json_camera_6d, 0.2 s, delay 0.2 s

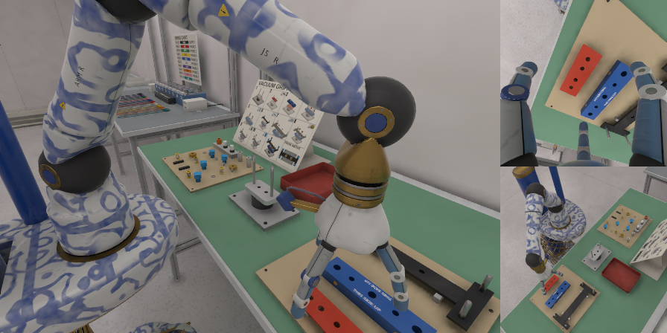R 133 169 381, 1 89 45, 83 -26 49, 142, tips 0 -82 147, 71 41 147, -71 41 147. Base. Camera 1269, -1 -90 -44
{"arm": {"position": [0.133, 0.169, 0.381], "rotation": [-0.556, -0.367, 0.745, 0.831, -0.255, 0.494], "gripper": 0.142, "thumb": [0.000, -0.082, 0.147], "index": [0.071, 0.041, 0.147], "middle": [-0.071, 0.041, 0.147]}, "base": [0.000, 0.000, 0.000]}

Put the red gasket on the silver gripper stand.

{"arm": {"position": [0.133, 0.175, 0.383], "rotation": [-0.558, -0.364, 0.746, 0.830, -0.255, 0.496], "gripper": 0.137, "thumb": [0.000, -0.075, 0.147], "index": [0.065, 0.038, 0.147], "middle": [-0.065, 0.038, 0.147]}, "base": [0.000, 0.000, 0.000]}
